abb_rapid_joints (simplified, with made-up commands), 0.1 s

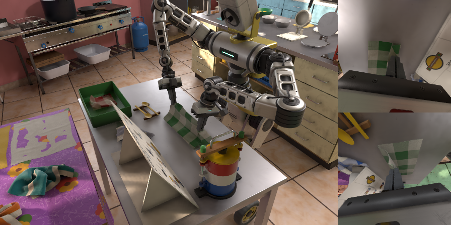R joints -44 145 16 134 24 1 53, 344 -113 97, 17 57 -80, -98 7 -16, 2. L joints 83 49 -88 129 74 -83 -15, 367 131 99, 19 -10 -98, 98 -9 19, 2. Torso joints 427. Base. Camera 920 800 757, -43 -71 -56, -85 53 -4
T_ROB_R: MoveAbsJ [-43.7,145.0,16.1,133.9,24.4,1.0,53.3], v10, fine, tool0;
T_ROB_R: g_MoveTo 1.8;
T_ROB_L: MoveAbsJ [82.7,48.7,-88.1,128.9,74.5,-82.6,-15.2], v10, fine, tool0;
T_ROB_L: g_MoveTo 1.7;
Set_torso [426.7];
Set_base [0.0,0.0,0.0];

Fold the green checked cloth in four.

T_ROB_R: MoveAbsJ [-42.4,146.7,16.0,130.7,12.1,6.2,68.5], v150, fine, tool0;
T_ROB_R: g_MoveTo 0.0;
T_ROB_L: MoveAbsJ [83.9,47.0,-87.0,124.2,78.8,-83.6,-18.5], v200, fine, tool0;
T_ROB_L: g_MoveTo 0.0;
